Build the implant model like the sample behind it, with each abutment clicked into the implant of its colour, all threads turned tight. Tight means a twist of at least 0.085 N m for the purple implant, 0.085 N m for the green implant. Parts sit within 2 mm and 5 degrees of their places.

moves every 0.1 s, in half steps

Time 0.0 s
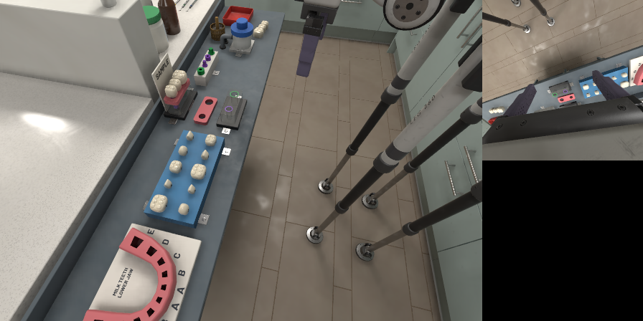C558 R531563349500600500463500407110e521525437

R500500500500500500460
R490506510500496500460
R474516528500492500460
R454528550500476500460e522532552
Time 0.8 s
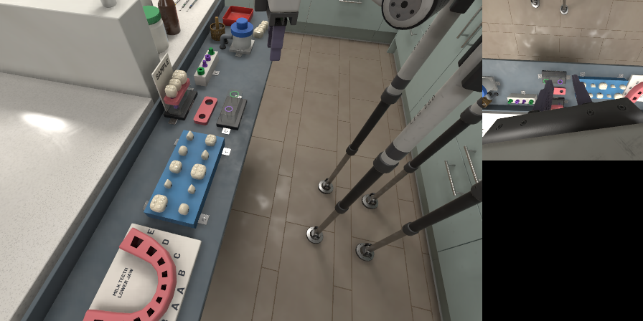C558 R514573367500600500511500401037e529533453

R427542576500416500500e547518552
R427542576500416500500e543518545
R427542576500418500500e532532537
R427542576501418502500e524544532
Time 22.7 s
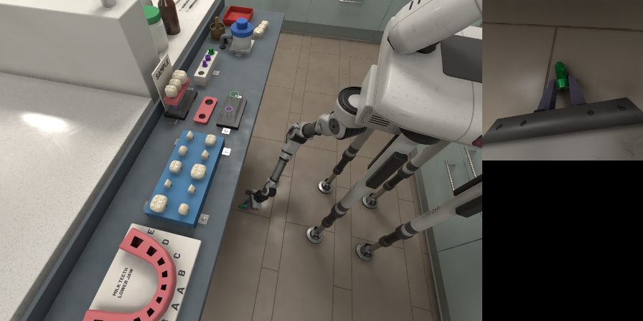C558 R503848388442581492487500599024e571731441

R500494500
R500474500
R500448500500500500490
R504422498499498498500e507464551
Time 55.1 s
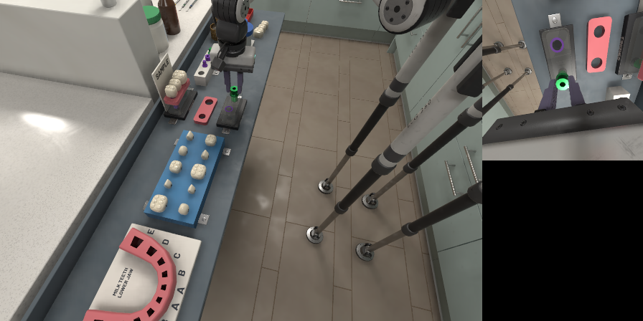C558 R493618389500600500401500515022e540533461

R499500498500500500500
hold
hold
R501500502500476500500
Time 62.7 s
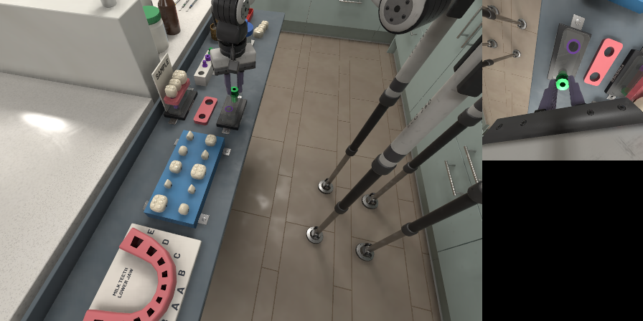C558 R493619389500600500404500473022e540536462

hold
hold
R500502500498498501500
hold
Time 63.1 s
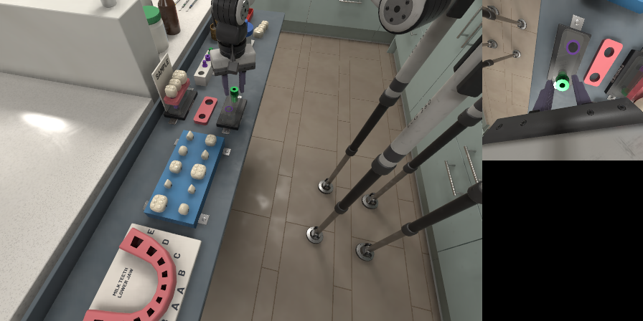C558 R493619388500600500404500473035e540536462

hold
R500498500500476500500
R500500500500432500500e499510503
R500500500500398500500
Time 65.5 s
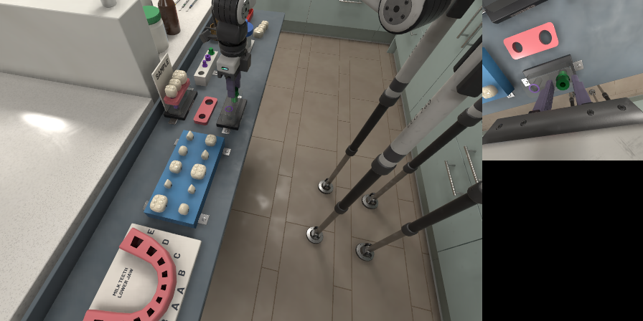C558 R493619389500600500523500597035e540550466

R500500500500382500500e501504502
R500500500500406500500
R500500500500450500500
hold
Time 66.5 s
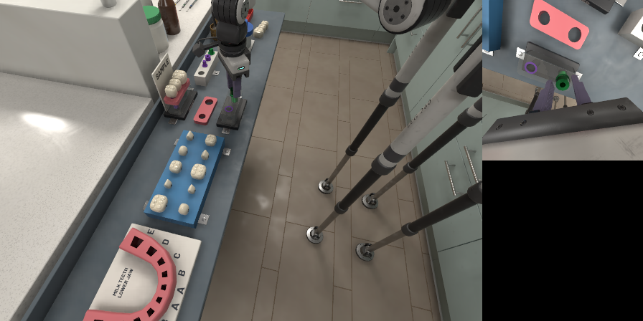C558 R493619389500600500461500592030e540551466

hold
hold
R500500500500524500500
R500500500500568500500e499494498
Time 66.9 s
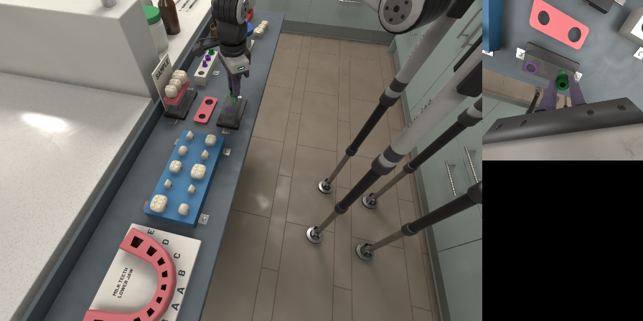C558 R493619389500600500465500594023e540551466

R500500500500602500490
R500500500500616500500e498492496
R500500500500618500500
R500500500500618500500e497490495
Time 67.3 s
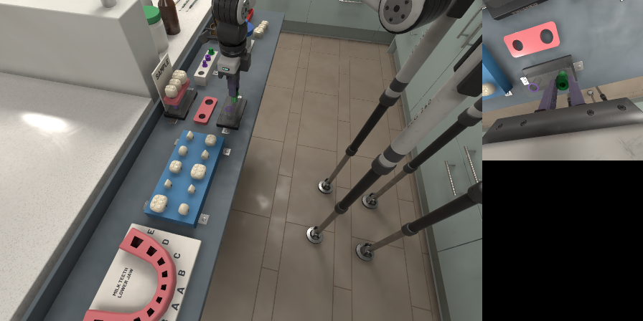C558 R493619389500600500528500596022e540550466

R499500498500618500500e499486498
R499500498499618498500
R499500498499618498500e499490498
R499500498500618500500
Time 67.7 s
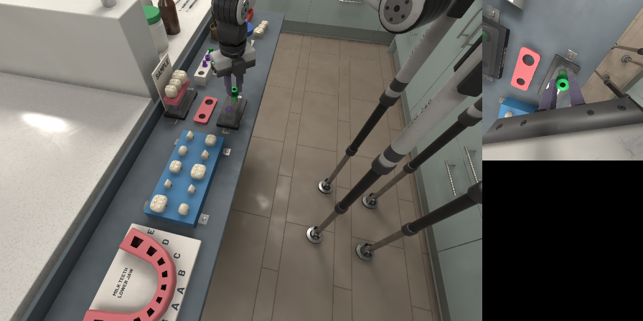C558 R493619389500600500593500536022e540548465

R499500498500618500500e498486496
R499500498498618501500
R499500498498620501500e501486497
R499500498498620501500
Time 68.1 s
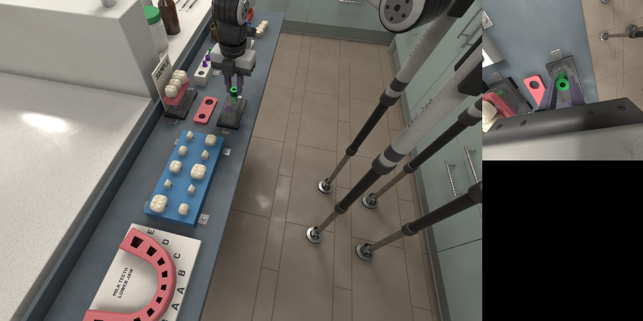C558 R493619389500600500594500467022e540546465

R499500498500618500500e501484497
R499500498498618501500
R499500498498618501500e501488497
R499500498498618501500
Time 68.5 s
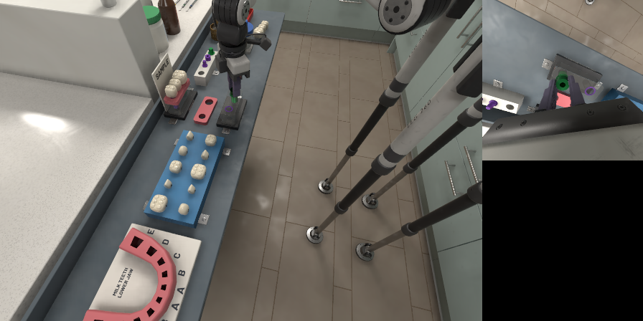C558 R493619389500600500540500408022e540544464

R499500498498618501500e500484496
R499500498498618501500
R499500498498618501500e499486494
R499500498498618501500e499486494
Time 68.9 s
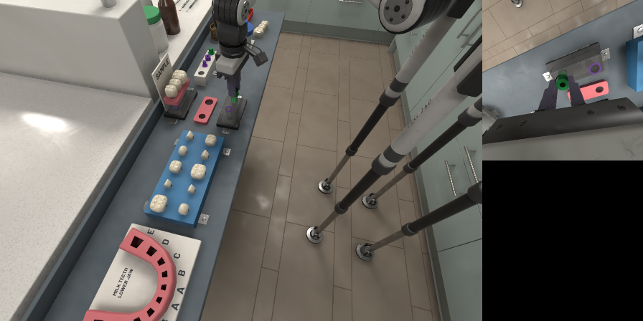C558 R493620389500600501453501412022e540541464

R499500498498618501500
R499500498498618501500e502482495
R499500498498618501500
R499502498498618501500e501480493
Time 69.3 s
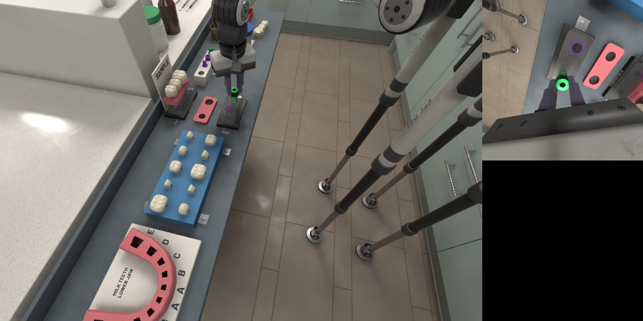C558 R493620389500600500407500464022e540537463

R499500498498594501500
R499500498498552501500
hold
hold
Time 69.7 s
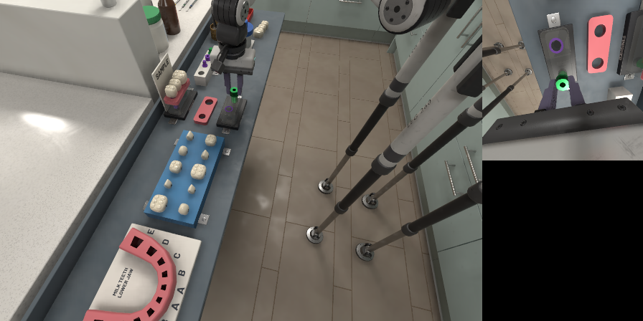C558 R493620389500600500401500517022e540535462

hold
R499500498500500500513
hold
hold
R499500498498498501500
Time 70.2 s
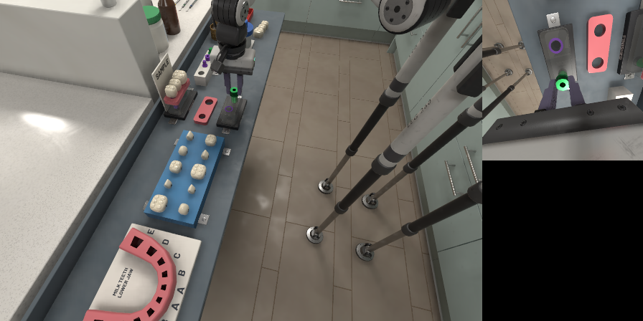C558 R493620388500600500402500517028e539535462

hold
hold
R501500502500474500500
R501500502500432500500e502506504
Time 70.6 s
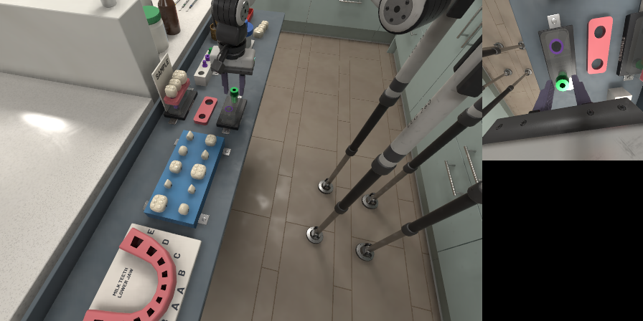C558 R493620388500600500401500512035e540536462

R500500500500396500500
R500500500500382500500
R500500500500380500500e498520505
R498500501501380502500
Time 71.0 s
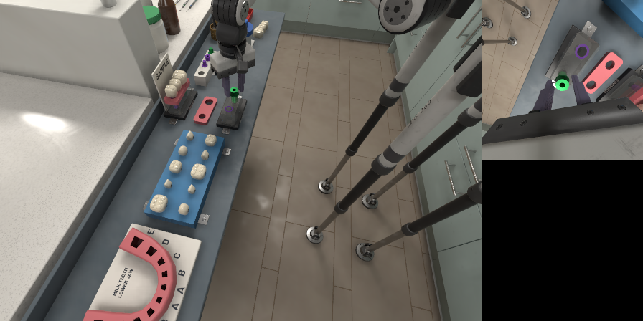C558 R493620388500600500420500441035e540540463

R500500500501380502500e499512503
R500500500500380500500
R500500500500380500500e498514501
R500500500500380500500
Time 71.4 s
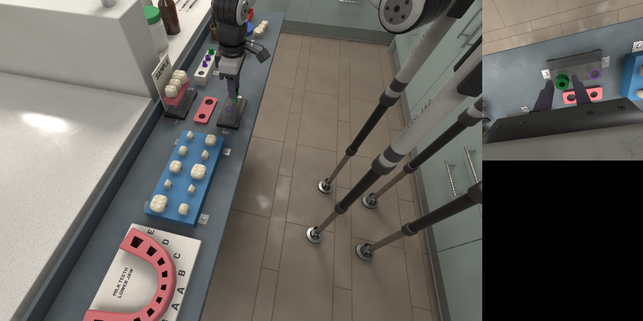C558 R493620388500600500489500401035e540543464

R500500500501380502500e502506504
R500500500500380500500
R500500500500380500500e498512501
R500500500500380500500
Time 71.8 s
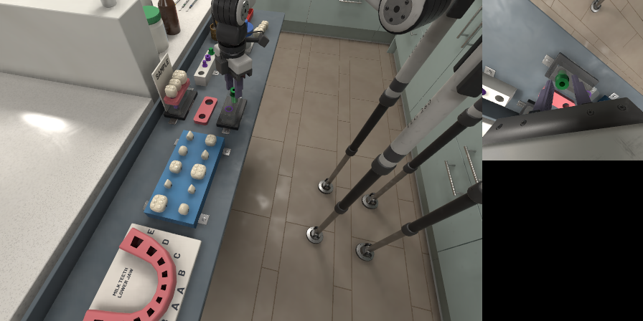C558 R493620388500600500566500424035e540545465

R500500500501380502500e502506504
R500500500501380502500
R500500500501380502500e501506502
R500500500500380500500
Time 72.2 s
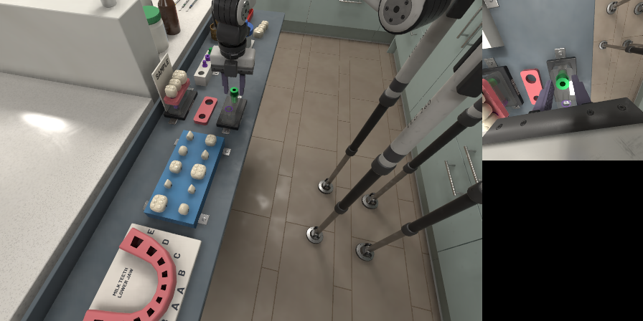C558 R493620388500600500600500497035e540547465

R500500500500380500500e497510499
R500500500500380500500
R500500500501380502500e501504502
R500500500501380502500
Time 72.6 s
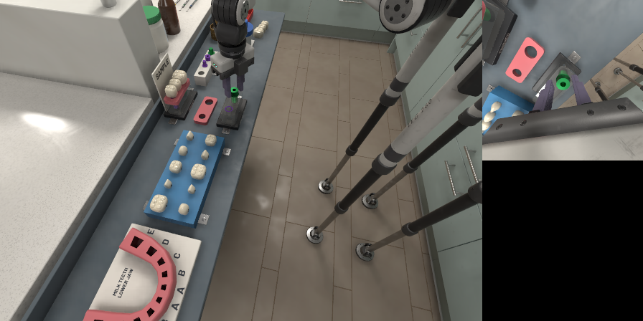C558 R493620388500600500577500564035e540550466

R500500500501380502500e500504500
R500500500500380500500
R500500500500380500500e501504502
R500500500500380500500
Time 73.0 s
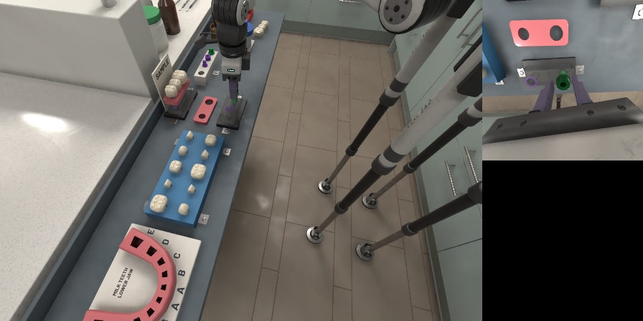C558 R493620388500600500495500600035e540551466

R500500500501406502500
R500500500501450502500
R498500501500484500500
hold
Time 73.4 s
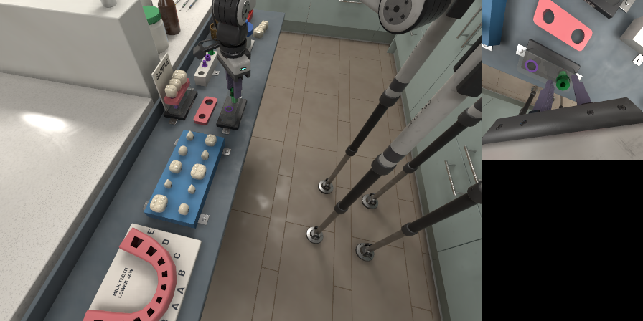C558 R493620388500600500454500589035e540552466

R500500500
R500500500500502500481
hold
R500500500
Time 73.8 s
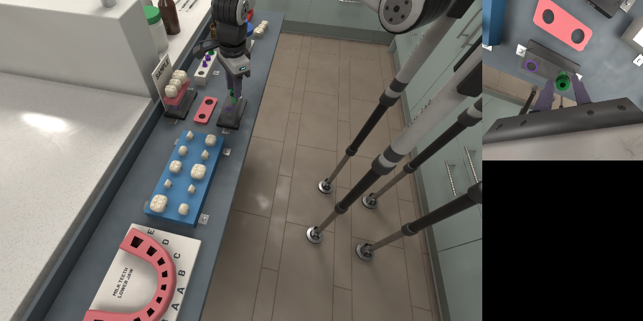C558 R493620388500600500454500589035e540552466

hold
hold
hold
R500500500500506500500
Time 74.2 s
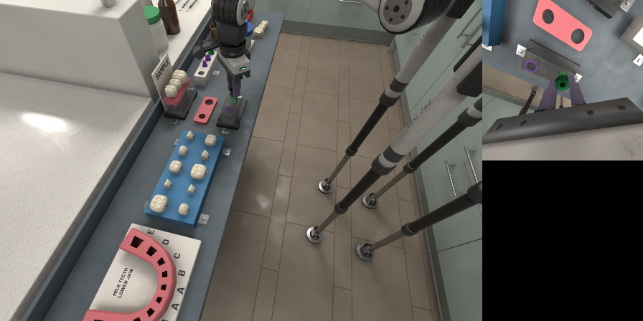C558 R493620388500600500454500589023e540552466

R500500500500546500500e498492496
R500500500500588500490
R500500500500614500500e498488496
R502500499500620500500
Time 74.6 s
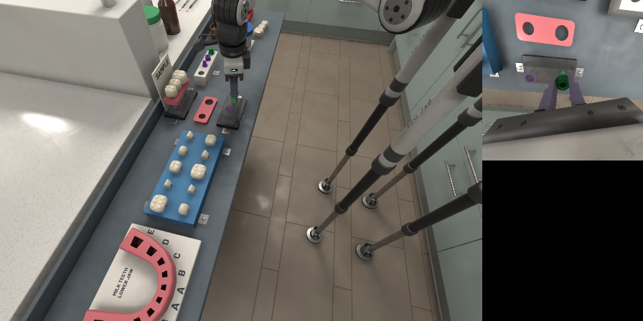C558 R493620389500600500492500600023e540551466

R502500499500620500500e498490496
R502500499499620498500e498490496
R499500498499620498500
R499500498500620500500e499490498
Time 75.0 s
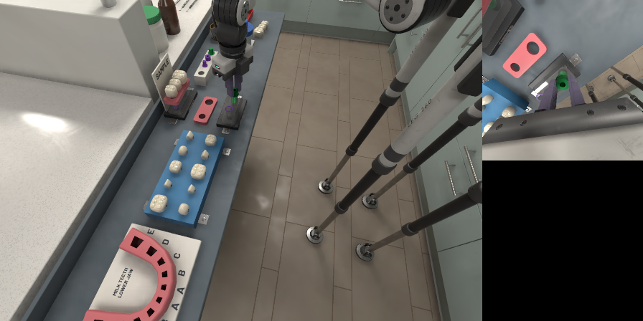C558 R493620389500600500567500574022e540549466

R499500498500620500500
R499500498500620500500e498488496
R499500498498622501500
R499500498498622501500e501486497
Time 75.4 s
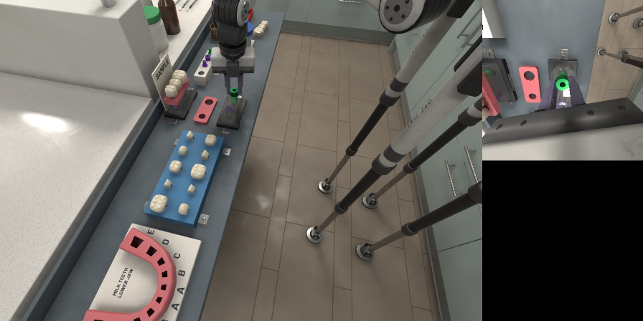C558 R493620389500600501600500490022e540547465

R499500498498620501500
R499500498498620501500e501486497
R499500498498620501500
R499500498498620501500e501486497
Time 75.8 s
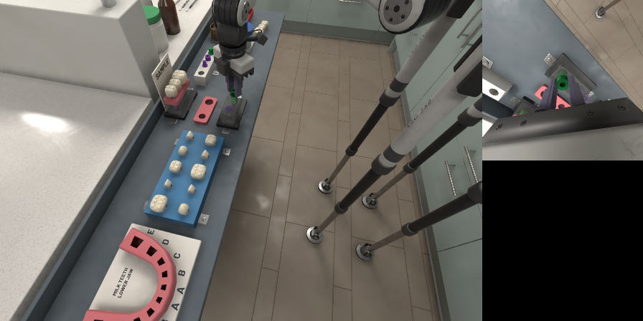C558 R493620389500600500568500427022e540545465

R499500498497620499500
R499500498498622501500e501484497
R499500498498622501500
R499500498498620501500e499486494
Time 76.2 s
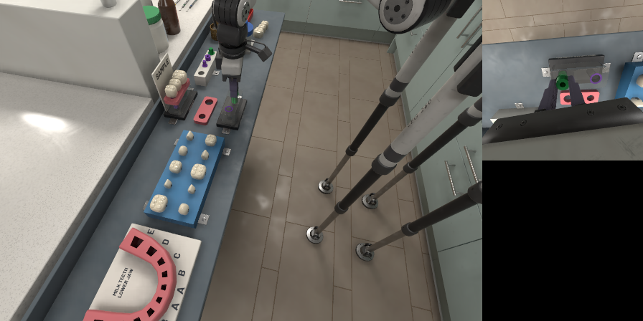C558 R493620389500600501482501402022e539542464

R499500498498620501500
R499500498498622501500e503480496
R499500498497624499490
R499500498499616498490
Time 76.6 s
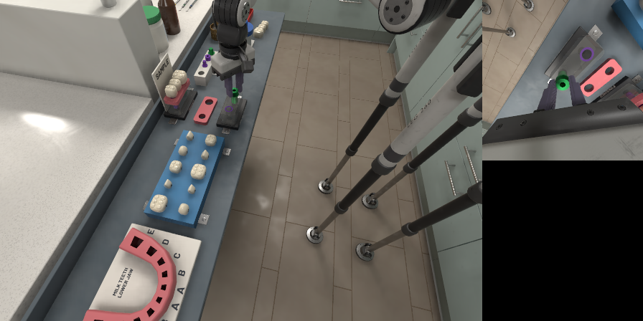C558 R493620389500600500416500446024e540539463

R500500500500576500490e502488499
R500500500500532500490
R500500500500508500490
R500500500500502500490
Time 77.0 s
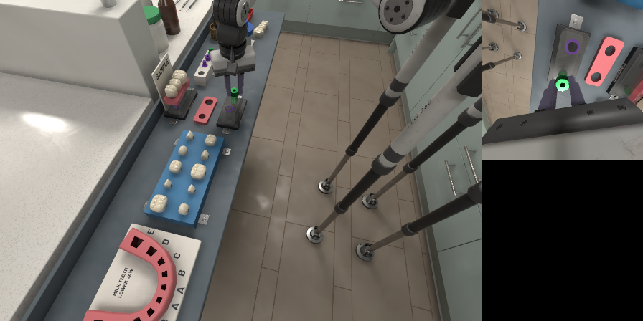C558 R493620388500600500403500477023e540538463

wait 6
R500500500500502500512
hold
hold
hold
hold
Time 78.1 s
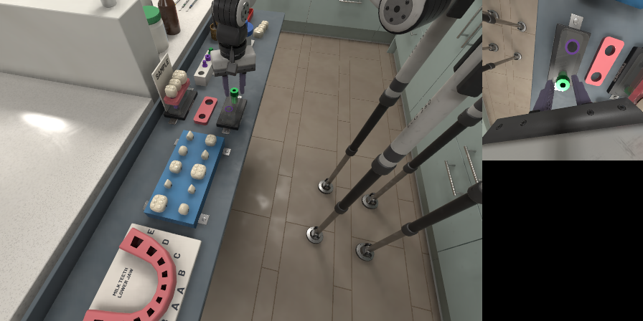C558 R493620388500600500403500477035e540538463

hold
hold
hold
R496476509500496500497
R489458522500486500500
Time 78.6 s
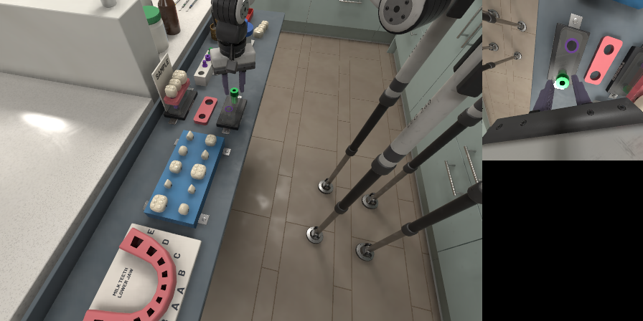C558 R493619389500600500403500476035e540538463

R478458544500452500500
R470478562500416500500e532508526
R465492574500392500500e530520527
R463498575501386502500e526524522
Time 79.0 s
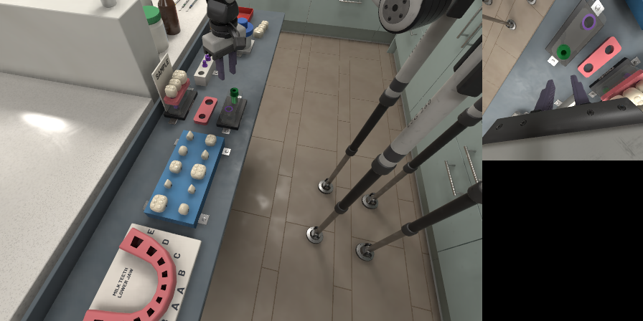C558 R487613402500600500432500427032e546538467

R464500572501386502500e523528522
R464500572501386502500e521526518
R464500572500384500500e518524515
R466500571502384499500e514524513
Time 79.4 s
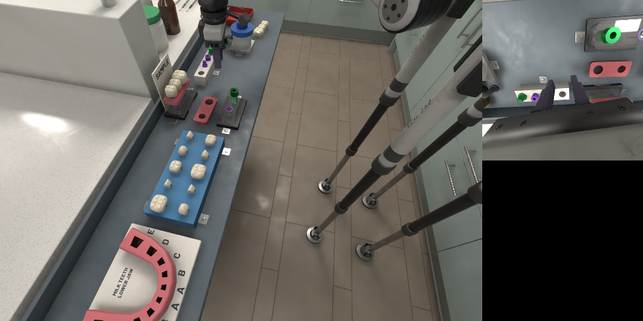C558 R480613416500600499504499400032e550544471

R466500571503384501500e513522511
R464502572501386502500e509522509
R465506574501386502500e508518507
R466512571500392500500e502518504
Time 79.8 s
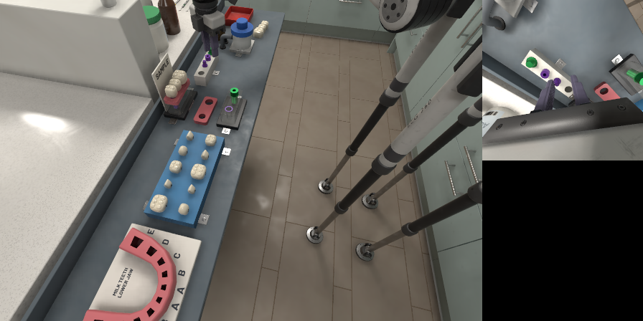C558 R473613429500600500566500425032e552548473

R473524558502420499500
R479530541501452502500
R488524520501480502500
hold
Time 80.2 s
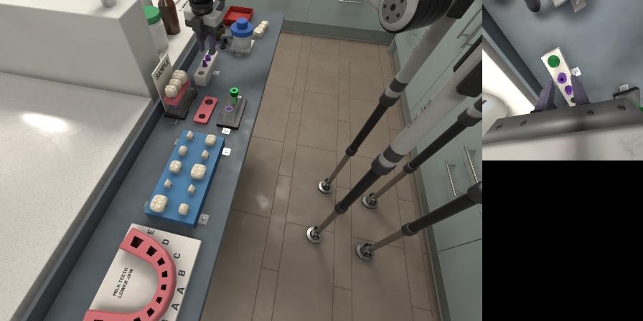C558 R469618438500600500590500456032e552553474

hold
hold
hold
R500514500500504500500
R497526499500508500500
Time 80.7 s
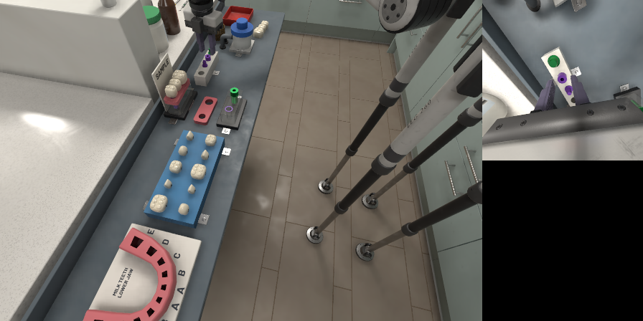C558 R469619438500600500590500456032e552553474

R497532499500508500500
R497524499500506500500
R500514500
hold
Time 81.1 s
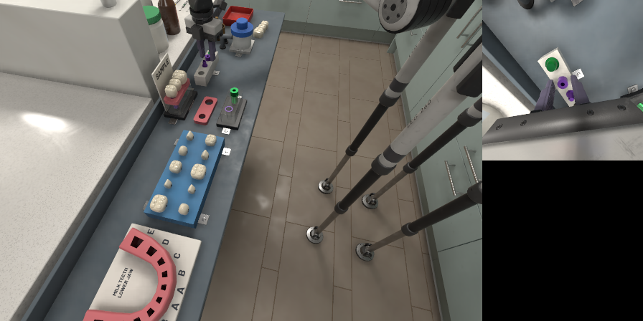C558 R469624438500600500588500452032e551556474

hold
hold
R500500500500500500480
hold
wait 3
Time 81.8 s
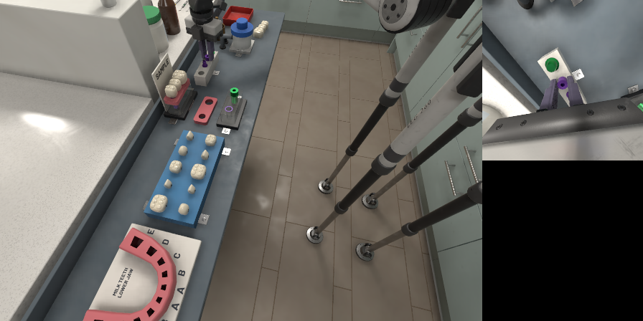C558 R469624438500600500588500452018e552556474

hold
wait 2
R500486500500500500492
R500460500500498500500
R503432496500480500500e501462497
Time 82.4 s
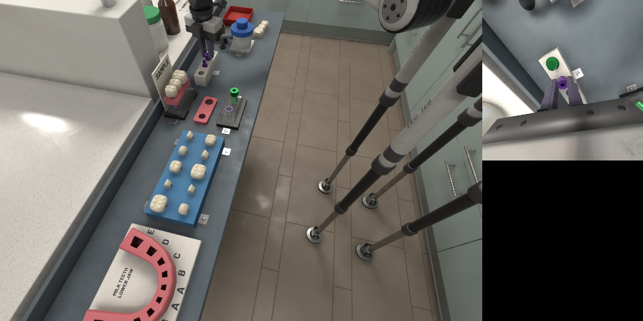C558 R469621438500600500588500452018e552555474

R505414488500448500500e503454496
R512418471500418500500e503460496
R517440447500400500500e494478494
R523468429500392500500e486492492
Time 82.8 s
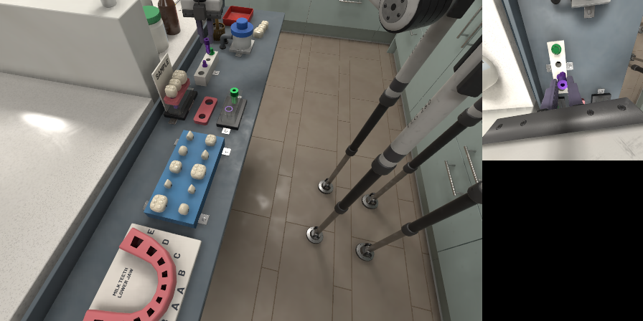C558 R471606432500600500600500498018e552547473

R524486419500388500500e485504492
R528496417500388500500e481504490
R528498417500388500500e478508489
R528500417500390500500e474508487
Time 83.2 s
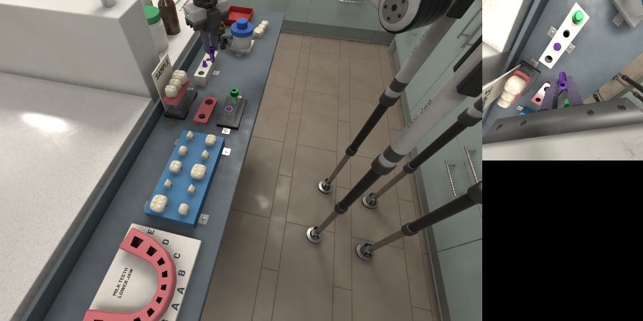C558 R476604416500600500573500569018e548548471

R528500417500390500500e471512484
R527502415500388500500e466510480
R526500418500388500500e462514475
R526500418500390500500e460510472
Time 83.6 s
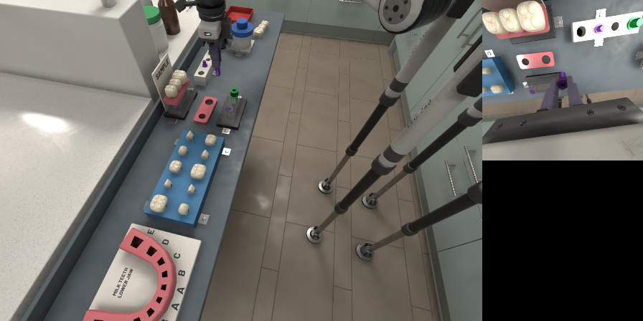C558 R481604401500600500514500599018e541550467

R528500417500390500500e458510468
R528502414500390500500e457510467
R528506414500394500500e454512461
R526512422500416500500e460510465
